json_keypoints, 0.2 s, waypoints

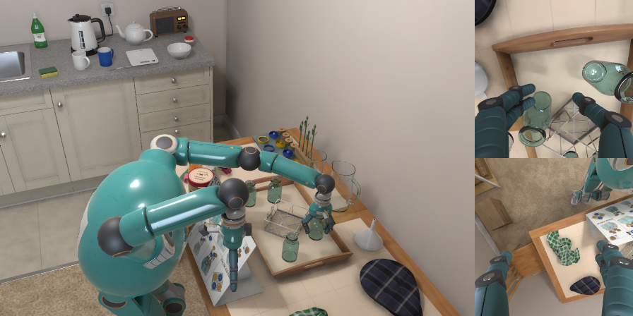R 283 -428 505, 0 0 -100, 0 100 0, 126, tips 0 -75 146, 12 74 147, -12 74 147. L 653 58 121, -1 0 -100, -99 -12 0, 57, tips 0 38 146, 12 -36 147, -12 -37 147. Base. Camera 217 -1258 1454, 7 80 -59, 100 -7 2
{"right": {"points": [282.7, -428.5, 625.2, 282.9, -501.5, 505.2, 282.9, -355.4, 505.2], "thumb": [0.0, -74.9, 145.6], "index": [11.5, 73.6, 146.7], "middle": [-11.5, 73.6, 146.7]}, "left": {"points": [653.9, 58.0, 241.0, 615.1, 53.8, 121.2, 691.5, 62.8, 120.9], "thumb": [0.0, 37.5, 145.7], "index": [11.5, -36.3, 146.8], "middle": [-11.5, -36.8, 146.8]}, "base": [0.0, 0.0, 0.000]}

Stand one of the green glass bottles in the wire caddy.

{"right": {"points": [282.5, -428.5, 625.4, 282.6, -501.5, 505.4, 282.7, -355.4, 505.4]}, "left": {"points": [655.7, 65.0, 266.0, 617.7, 60.4, 145.9, 694.3, 69.4, 146.1], "thumb": [0.0, 37.2, 146.0], "index": [11.5, -36.6, 146.8], "middle": [-11.5, -36.6, 146.8]}, "base": [0.1, -0.1, 0.000]}
